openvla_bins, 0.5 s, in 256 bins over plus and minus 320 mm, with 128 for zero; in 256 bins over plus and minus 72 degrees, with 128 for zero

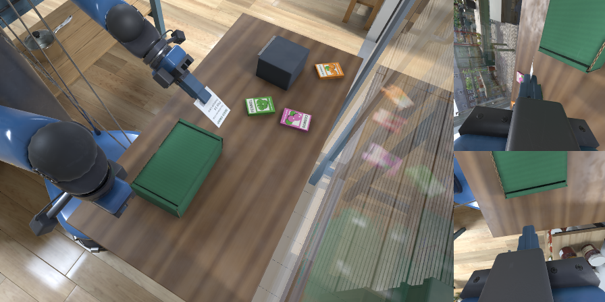R -209 108 557, -2 48 87, 88 42 -21, 0. L -55 -127 677, 70 62 34, -53 14 84, 0. Base. Camera 668, 3 -48 -88

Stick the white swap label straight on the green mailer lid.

166 117 143 128 127 128 0 100 169 110 124 134 123 0 128 128 128
